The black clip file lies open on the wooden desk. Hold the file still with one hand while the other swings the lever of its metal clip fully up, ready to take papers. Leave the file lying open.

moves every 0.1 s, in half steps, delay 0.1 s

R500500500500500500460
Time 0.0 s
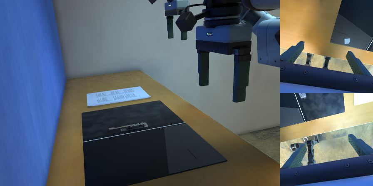C517 R532519469499600500474500597110e592483512 L535538364500600500474500597110e582495304

R489506492499500502460 L496506512502506505500
R468518478500500504460 L488514530501514514500
R446530466499500506460 L481524549505520521500
R431538456498500508460 L475532564505524525500
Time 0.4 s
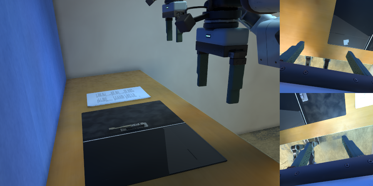C517 R527522465497600500474500597071e591482510 L534539368493600501481497598110e582496304

R425544450497500510473 L473536572505526528500
R423546449497500510500 L473534576505526528500e488512530
R423546449499500511500 L474534574505526528500e487514532
R425546450498500512500 L474534574505526528500e488516530
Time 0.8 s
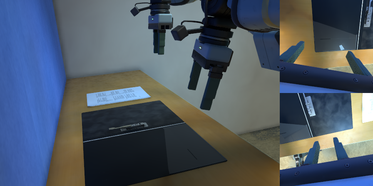C517 R511531455492600498474500597036e580480501 L528547384474596509501492600110e579499310

R425548450496500512500 L473538572505528528500e488522527
R424550452497500510500 L473538572505528528500e487522532
R425552450497500510500e441530457 L472538573505526528500
R426554451497500510500e440548468 L473538572507526529500
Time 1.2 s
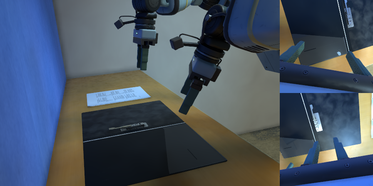C517 R495542444485599496474500597036e568481491 L522555400458589519524491597110e576504317

R429558455497500510500e443552467 L473538572507526529500
R431560456499500511500e447556464 L474540570505526528500
R433564455499500511500e450558462 L473544567505526528500
R436568459498500508500e453562461 L472546564505526528500e487554529
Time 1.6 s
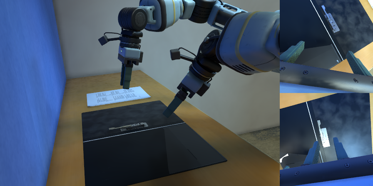C517 R480554434478597495474499597036e556492482 L516564415445577532544494590110e573510325

R444568465497500505500e460564465 L473546558505524525500e490572522
R457568474e468556467 L475544546505520521500e492576519
R471558482 L477538533504512514500e497568514
R482544491 L484530521e499556518
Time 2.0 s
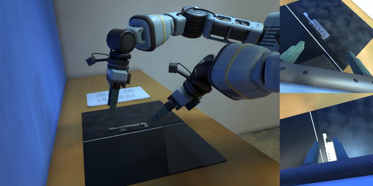C517 R469569428476597494475500597036e546505474 L511573427440566544559499581110e571524331

R491528495 L492520511e501538510
R496512500 L496510503
hold
R500498500
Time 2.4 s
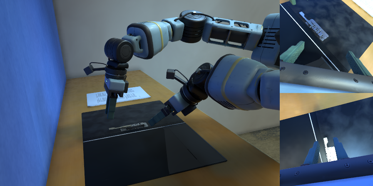C517 R467574427475597493475500597036e544509471 L509577429439565545559500581110e571532333

hold
R499510497 L498510499
R498528492e492526498 L497526496499500502500
R496542491e490536497 L499534497
R496548495 L498530499
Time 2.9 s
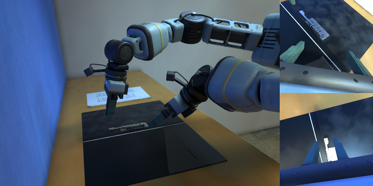C517 R467576426475597493475500597036e544511471 L509579429439565545559500581110e572534333

R497542496 L500526500
R499528497501500503500 L500524500
R500520500 L500524500
R500516500 L501528498
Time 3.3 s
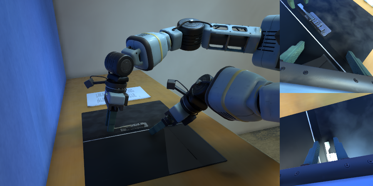C517 R466584425475597494475500597036e543516470 L509585429438564545559500581110e572537334

L499532497
R497506501
hold
hold
